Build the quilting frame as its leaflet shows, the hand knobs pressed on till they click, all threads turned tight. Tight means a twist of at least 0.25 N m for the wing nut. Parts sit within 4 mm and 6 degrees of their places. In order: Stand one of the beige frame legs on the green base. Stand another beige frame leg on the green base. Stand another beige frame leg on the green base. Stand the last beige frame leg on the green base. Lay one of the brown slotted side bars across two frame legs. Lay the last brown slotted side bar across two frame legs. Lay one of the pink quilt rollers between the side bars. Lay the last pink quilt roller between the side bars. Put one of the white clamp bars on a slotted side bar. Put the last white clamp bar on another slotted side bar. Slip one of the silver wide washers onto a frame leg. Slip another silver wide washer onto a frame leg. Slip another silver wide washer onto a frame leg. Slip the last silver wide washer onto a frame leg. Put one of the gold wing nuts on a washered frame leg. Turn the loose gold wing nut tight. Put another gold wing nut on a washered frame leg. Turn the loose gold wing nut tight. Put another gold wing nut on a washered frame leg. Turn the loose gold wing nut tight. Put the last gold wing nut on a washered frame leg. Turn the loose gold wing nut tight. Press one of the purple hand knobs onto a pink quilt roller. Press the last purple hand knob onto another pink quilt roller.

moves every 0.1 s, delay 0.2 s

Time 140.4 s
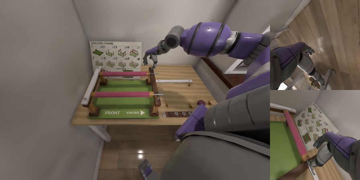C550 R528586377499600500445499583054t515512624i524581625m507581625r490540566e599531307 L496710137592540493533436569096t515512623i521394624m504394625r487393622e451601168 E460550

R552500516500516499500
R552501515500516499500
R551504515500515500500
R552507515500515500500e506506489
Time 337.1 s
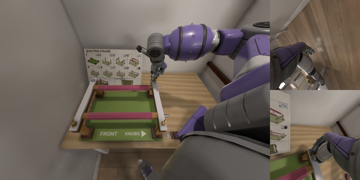C550 R528592353487598487569518570016t514531624i523563625m507562625r490540563e587528318 L496710137592540493533436569096t515512623i521394624m504394625r487393622e452601168 E460550

R498491499499450500500t501500500r500500501
R498488498500439500500m500502500r500500502
R498489497500438500500e526512470
R498493497500437501500e522514473 Le500500499
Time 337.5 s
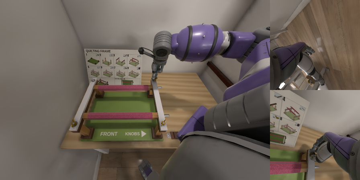C550 R527589352495598482529519594016t515531624i523563625m506561625r490540565e593529314 L496710137592540493533436569096t515512623i521394624m504394625r487393622e452601168 E460550

R498498497500437501500e516512479
R499499498500439501500
R501501497500440501500
R501500497500441501500
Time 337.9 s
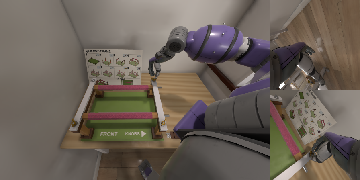C550 R527587351513598486438519576017t515531624i523563625m506563625r490540566e602534303 L496710137592540492533436569096t515512623i521394624m504394625r487393622e452601168 E460550

R501500498500440501500
R501500498499440500500
R502500498499438500500
R503500499499437500500
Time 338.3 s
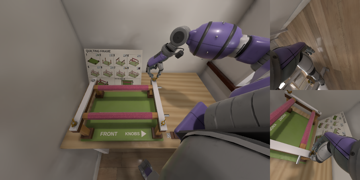C550 R528587351519598498403519514017t515531624i523563625m506563625r490540566e601533304 L496710138592540493533436569096t515512623i521394624m504394625r487393622e452601168 E460550

R503500500500437500500
R503501500500436500500e472489527
R502504500500441500500 Le500500500
R501510501499463500500e482492516
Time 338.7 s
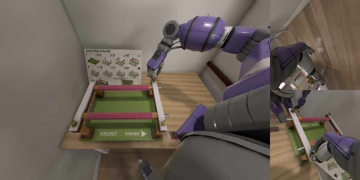C550 R529587351512598514436518426017t515531624i523563625m506563625r490540566e590528316 L496711137592540493533436569096t515512623i521394624m504394625r487393622e452601168 E460550

R501516500499490499500
R500511500501522499500
R499506499501547499500
R498501500500559500500
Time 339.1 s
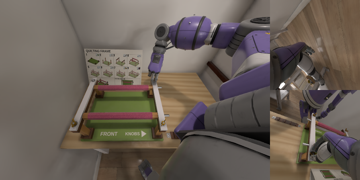C550 R529592351509598516452518414017t515531624i523563625m506563625r490540566e587527319 L496710137592540492533436569096t515512623i521394624m504394625r487393622e452601168 E460550

R497500500500562500500
R497500501500563500500m500499500
R497499502501562501500e521511474
R498499502501560501500m499498500
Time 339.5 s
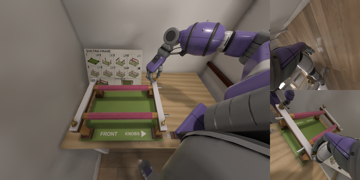C550 R529592351519598505407519470018t514530625i523563625m507564625r490540566e594530312 L496711138592540493533436569096t515512623i521394624m504394625r487393622e452601168 E460550

R498500503500558501500
R499500503500556501500t501501500e507505489
R499500503500556500500m500498500
R500500503500558500500
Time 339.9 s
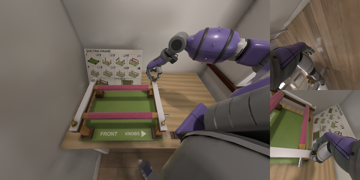C550 R528592351516598490415519549018t514530625i523563625m506564625r490540566e602533304 L496710138592540493533436569096t515512623i521394624m504394625r487393622e452601168 E460550

R501500503500559500500
R501500503501559500500t502501499m500498499
R501500503501561500500
R502500502500563500500
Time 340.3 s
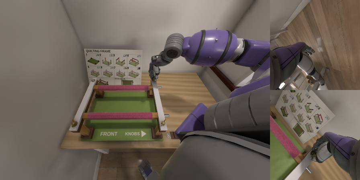C550 R528592352504598481479519596018t514530625i523563625m506564626r490540566e601533305 L496710137592540493533436569096t515512623i521394624m504394625r487393622e452601168 E460550

R503500502500562500500
R502500501500549499500t501502500e474490524
R501499500500526499500 Le499500500
R500499500
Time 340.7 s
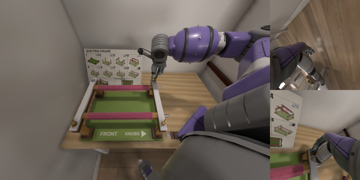C550 R528592353488598487565518574018t515529624i523563625m506563625r490540566e589528317 L496711138592540493533436569096t515512623i521394624m504394625r487393622e452601168 E460550

Rt502503500
hold
R499498500499487500500t502503500
R498494500499463500500
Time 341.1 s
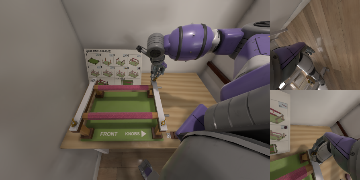C550 R528592353487598487569518570018t515530625i523563625m506563625r490540566e587528318 L496710137592540493533436569096t515512623i521394624m504394625r487393622e452601168 E460550

R498490499500445500500
R498488498500440500500m500501500
R498490497500437500500t499499500e526512470
R498495497500438501500t499498500e520513474
